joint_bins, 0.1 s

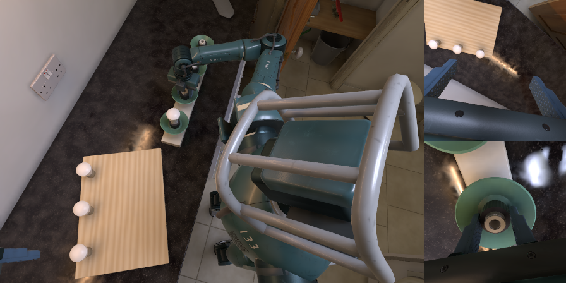R joints 108 121 -116 121 -105 87 118, 214 -515 81, -1 -3 -100, -91 41 -1, 40. L joints 152 5 -135 51 -24 110 -148, 447 102 546, 0 0 -100, 0 100 0, 110. Torso joints 492. Base. Camera 227 49 903, -11 -38 -92, -99 12 7

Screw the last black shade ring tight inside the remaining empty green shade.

128 128 128 128 129 128 127 84 128 128 128 128 128 128 128 255 128 128 128 128
